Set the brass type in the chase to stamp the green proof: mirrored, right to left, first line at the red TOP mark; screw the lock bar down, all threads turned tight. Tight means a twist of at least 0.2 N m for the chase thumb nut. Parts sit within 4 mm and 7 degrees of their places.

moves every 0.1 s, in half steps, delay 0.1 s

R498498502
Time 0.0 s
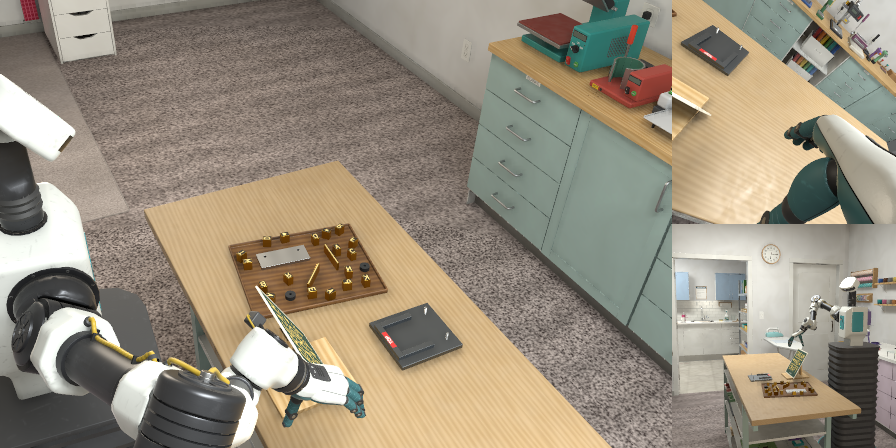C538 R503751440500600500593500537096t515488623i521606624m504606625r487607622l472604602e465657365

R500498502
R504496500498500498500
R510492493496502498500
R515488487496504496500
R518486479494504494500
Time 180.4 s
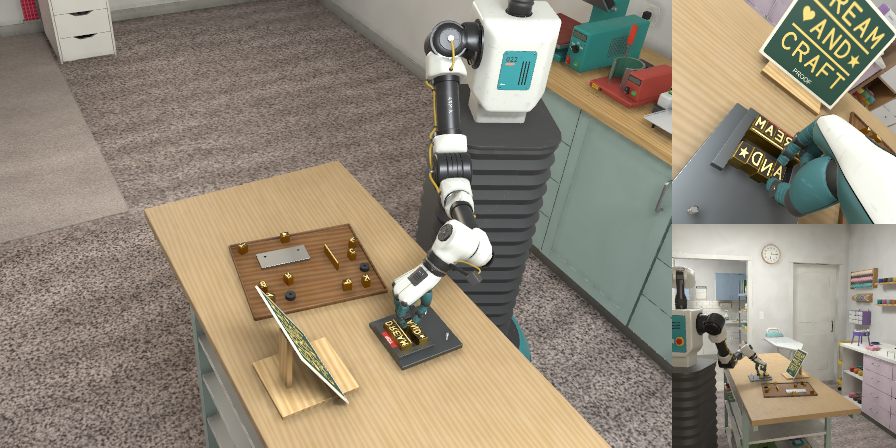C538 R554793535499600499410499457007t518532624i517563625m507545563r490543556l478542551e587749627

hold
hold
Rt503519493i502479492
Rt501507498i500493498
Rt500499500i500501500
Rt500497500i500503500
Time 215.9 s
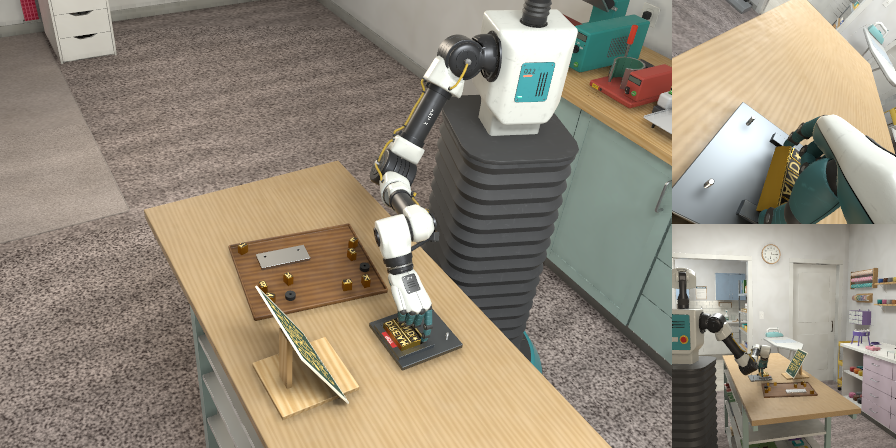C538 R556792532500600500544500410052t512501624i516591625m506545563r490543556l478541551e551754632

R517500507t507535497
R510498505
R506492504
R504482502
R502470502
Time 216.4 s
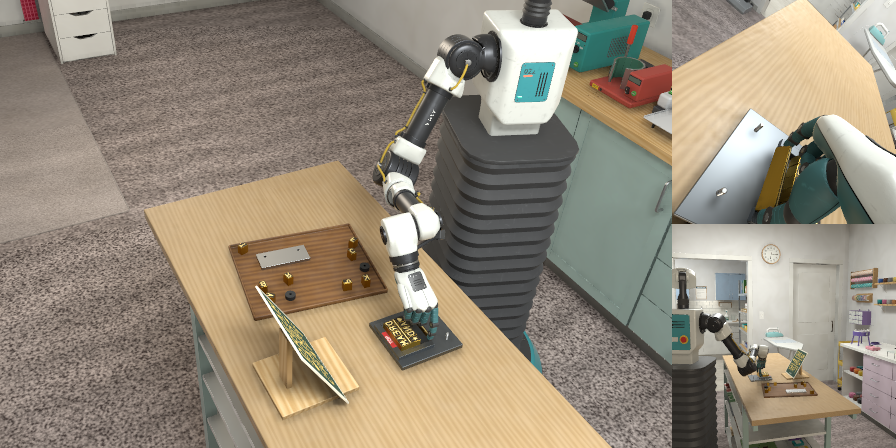C538 R560792534500600500544500410052t515501625i516591625m506545563r490543556l478541551e553756633

R500462500
R490460497
R477462492
R473468488
R475476490502502500500
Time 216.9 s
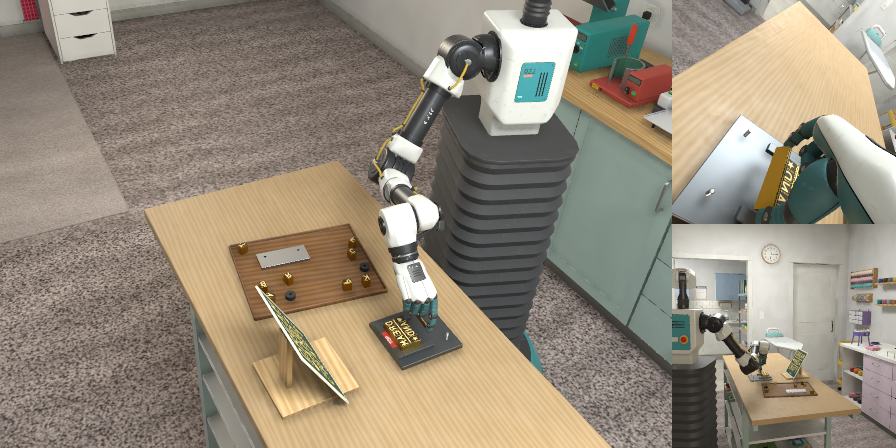C538 R558784533500600499544500410052t516501625i516591625m506545563r490543556l478541551e549753631

R488488495
hold
hold
hold
hold
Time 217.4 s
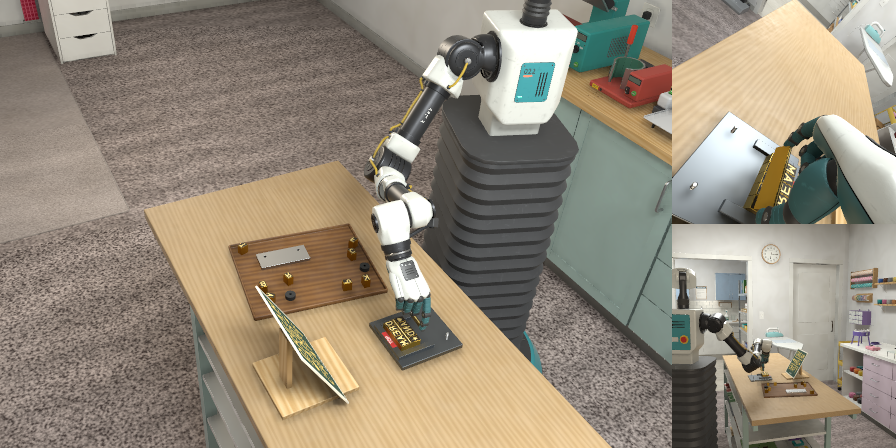C538 R554782531500600500543500410052t516501625i516591625m506545563r490543556l478541551e547750629

hold
R515500507506500504500
R527506512513498507500
R533512512517498509500t501535497
R529518510515498507500
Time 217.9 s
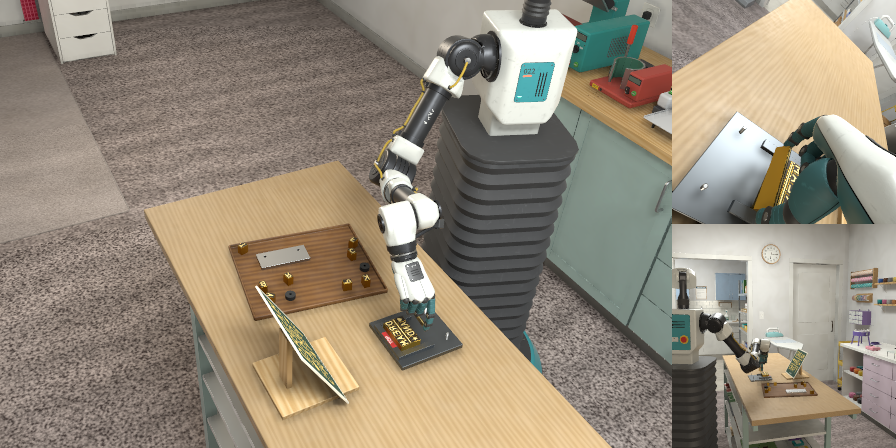C538 R557783533497600506544507410052t516501625i516591625m506545563r490543556l478541551e550752628

R519526507510500505500
R506530506
R502524502
R500516502
R504506498
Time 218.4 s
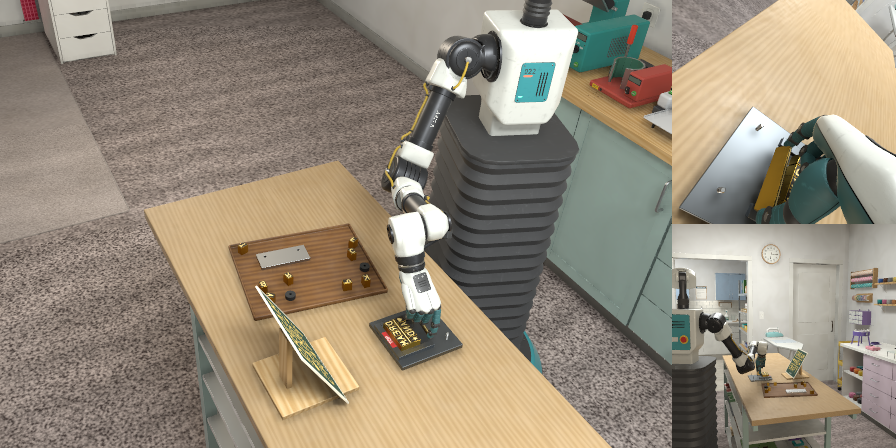C538 R560790534494599512544514411052t516501625i516591625m506545563r490543556l478541551e558755626

R506500496
R506496496
R506496498
R504496500498500498500
R502496502494500498500
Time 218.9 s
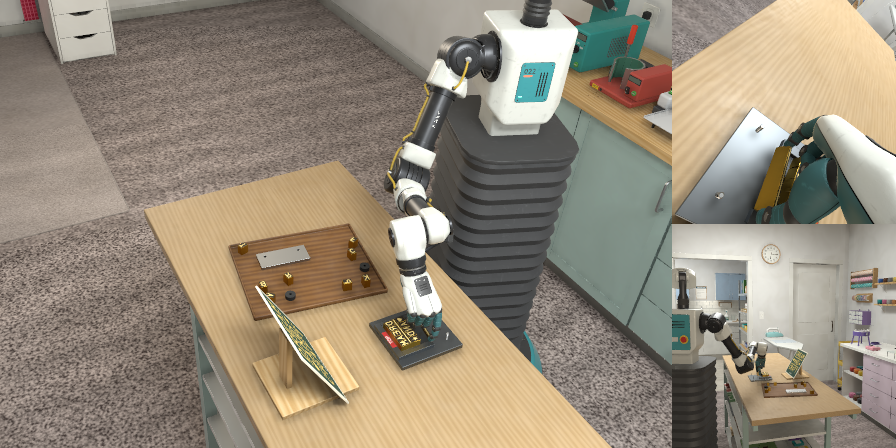C538 R561791533494599512544514411052t516501625i516591625m506545563r490543556l478541551e559755625

R498498504492500497500
R498500506488500495500
R499502508487500493500
R499502508487500493500
R500500506490500495500
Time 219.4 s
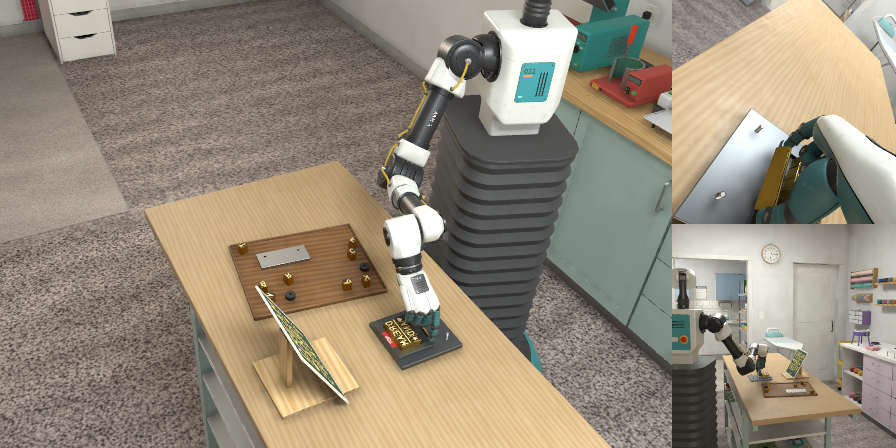C538 R560792533498600503544504410052t516501625i516591625m506545563r490543556l478541551e555756630

R500500504494500498500
R498500502
R494500500
R490500499
R488500497
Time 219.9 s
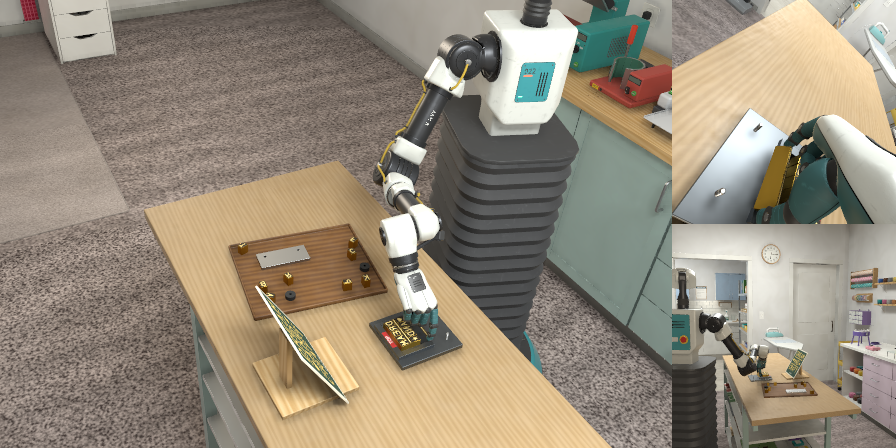C538 R559792533500600500544500410052t516501625i516591625m506545563r490543556l478541551e553755632

R483498493
R483498493
R487498493
R492498497
hold
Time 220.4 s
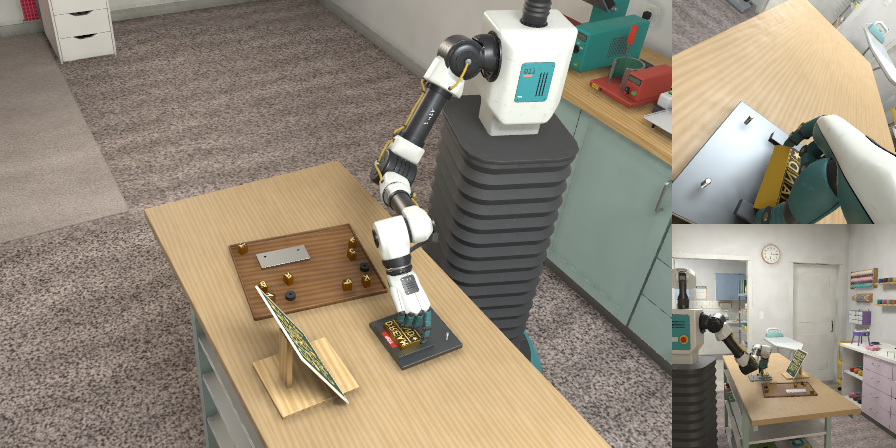C538 R555793531500600500544500410052t516501625i516591625m506545563r490543556l478541551e551754631

hold
hold
R502500502
R508498503
R517498509
R523498512
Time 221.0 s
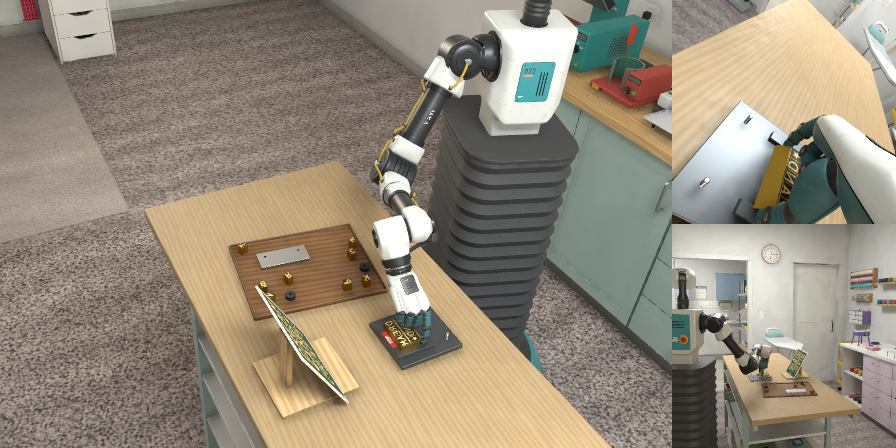C538 R555793531500600500544500410052t516501625i516591625m506545563r490543556l478541551e551754631

R523498512
R521496508
R513494507
R506488504
R502476502
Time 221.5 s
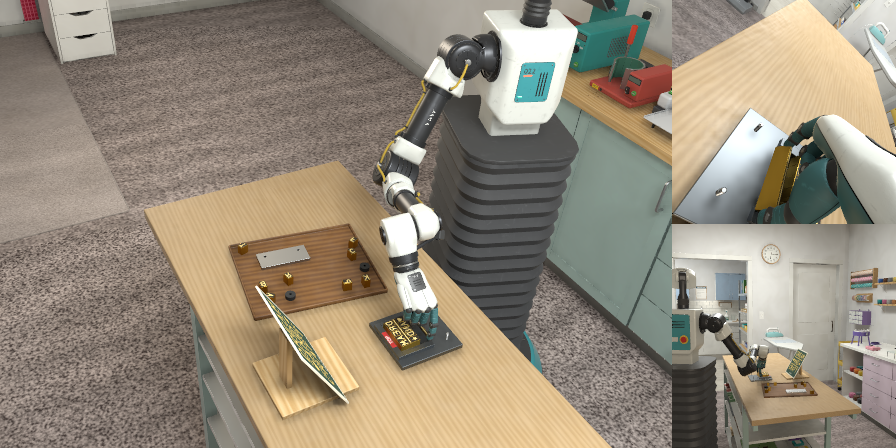C538 R560792534500600500544500410052t514501624i516591625m506545563r490543556l478541551e553756633

R500464500
R492458497
R483458493
R477464490
R473472488500502500500
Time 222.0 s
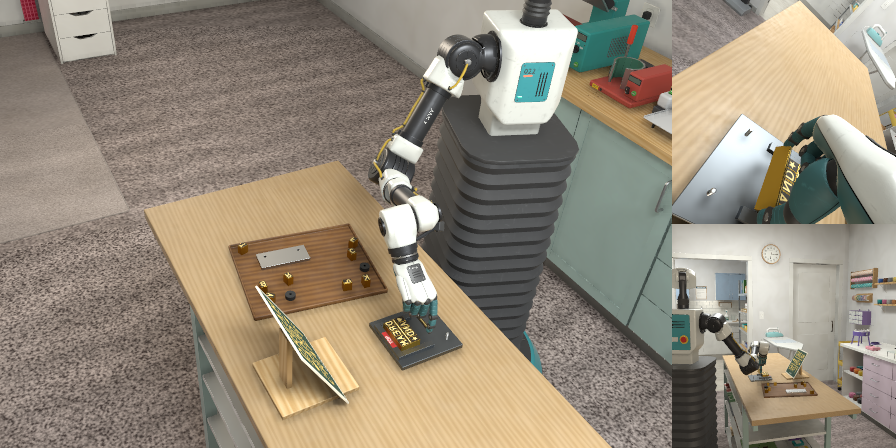C538 R558785533500600500544500410052t515501625i516591625m506545563r490543556l478541551e549753632

R483482493
R494490498
hold
hold
hold
hold
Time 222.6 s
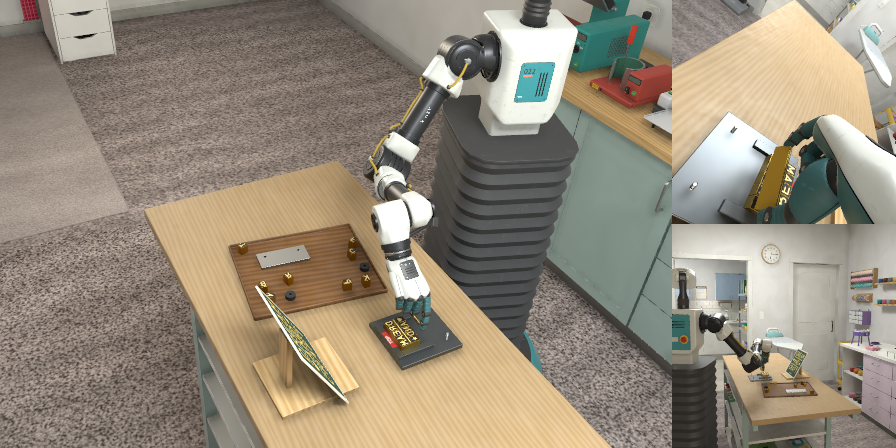C538 R554782531500600500543500410052t515501625i516591625m506545563r490543556l478541551e546750630

R516502505508498503500
R529508510515498507500t504535497
R533514512517498509500
R529518512515500509500
R519526509510500505500
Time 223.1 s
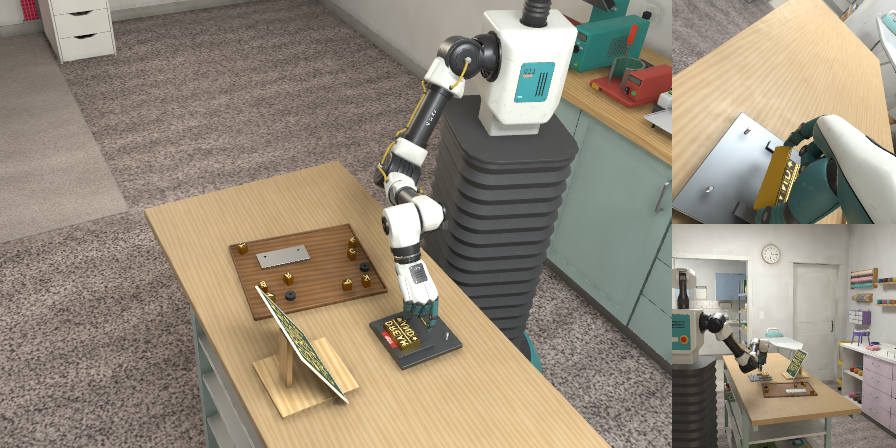C538 R559784533496600509544510411052t516501625i516591625m506545563r490543556l478541551e553753627

R508530505
R500524502
R500516500
R504506498t501535497
R506500496
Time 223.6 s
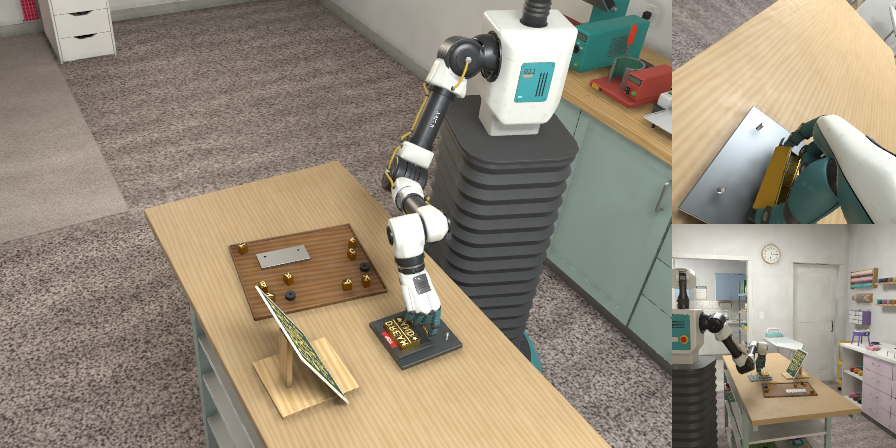C538 R560791534494599512544514411052t517501625i516591625m506545563r490543556l478541551e558755626

R506496496
R506496498
R504496500498500500500
R500496502496500498500
R498500506492500497500t500535497
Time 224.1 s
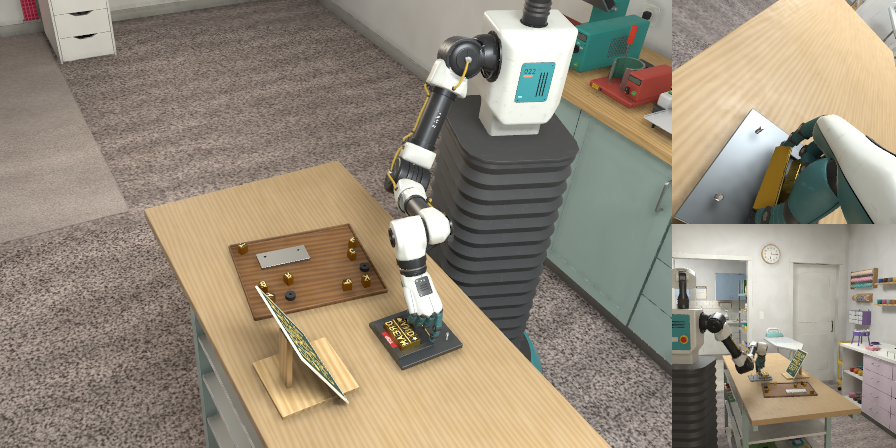C538 R561791532494599511544513411052t517501625i516591625m506545563r490543556l478541551e559755625

R499500508488500495500
R499502508485500493500
R498500506487500493500
R500500506492500495500
R500498504494500496500
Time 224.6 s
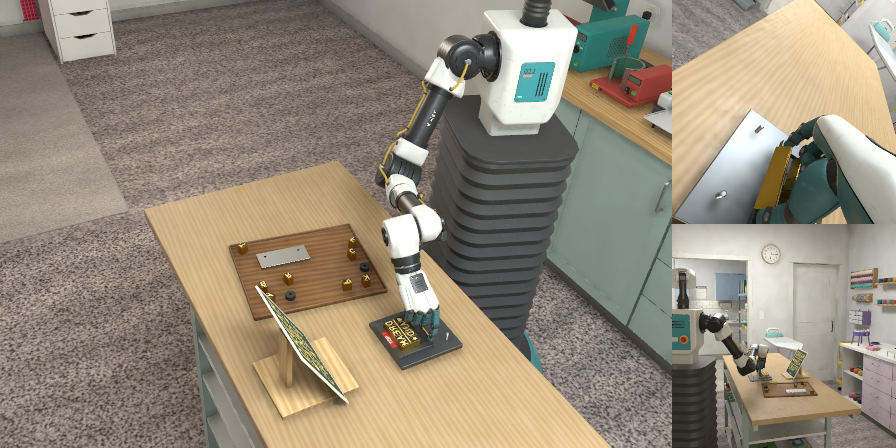C538 R560792533499600502544502410052t515501625i516591625m506545563r490543556l478541551e554756631

R498498502
R496500500
R492500497
R488498495
R483498493
